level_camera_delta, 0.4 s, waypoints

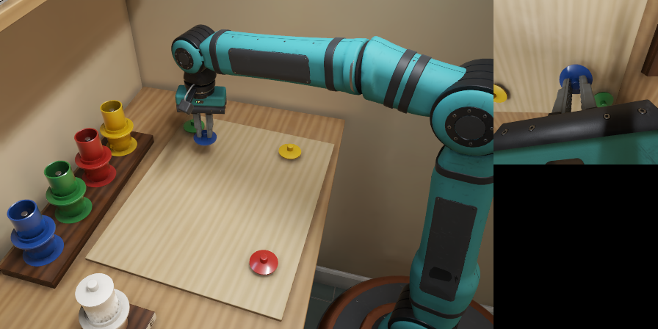R -105 686 840, 1 100 0, -100 1 8, 15. Camera 768, 0 69 73, 100 0 0

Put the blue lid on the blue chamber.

R389441391499500500494
